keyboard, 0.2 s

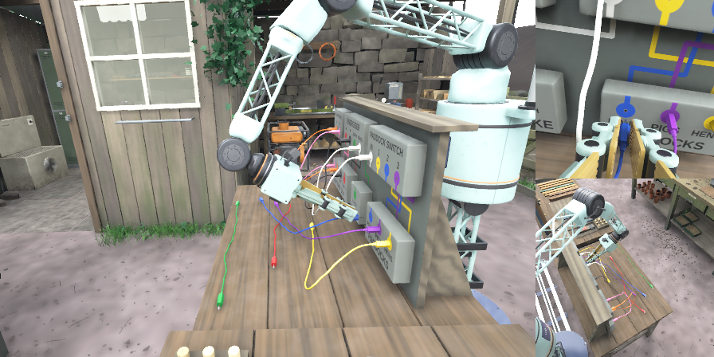R 199 354 759, 87 50 -1, -1 -1 -100, 13. Camera 494, -1 32 95, 100 4 0

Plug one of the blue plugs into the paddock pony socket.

> d10 w2 x13
